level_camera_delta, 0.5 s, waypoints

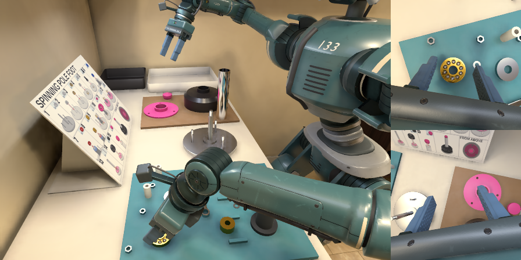R -96 211 876, -42 86 -28, -56 0 83, 71. L -75 425 324, -47 86 19, 37 0 93, 62. Base. Camera 477, 0 52 86, 100 0 0

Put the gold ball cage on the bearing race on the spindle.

L502524499
